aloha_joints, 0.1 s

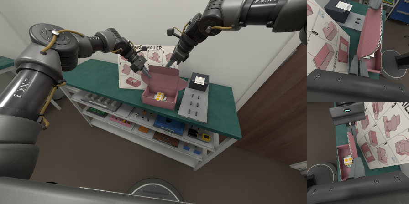R joints 125 10 -123 76 -35 34 -85, 658 -12 227, 24 48 -85, 97 -21 15, 0. L joints 109 15 -126 53 -28 63 -117, 687 92 145, -8 -67 -74, -98 18 -5, 2. Torso joints 587. Base. Head 6 46. Camera 129 8 485, 70 7 -71, 11 -99 0
[1.897, 0.258, -2.201, 0.932, -0.489, 1.100, -2.048, 0.02, 2.185, 0.175, -2.141, 1.318, -0.606, 0.595, -1.478, 0.00, 0.587, 0.000, 0.000, 0.000, 0.107, 0.796]

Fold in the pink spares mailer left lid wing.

[1.893, 0.252, -2.203, 0.920, -0.492, 1.105, -2.041, 0.00, 2.178, 0.213, -2.114, 1.456, -0.605, 0.493, -1.432, 0.00, 0.587, 0.000, 0.000, 0.000, 0.107, 0.795]
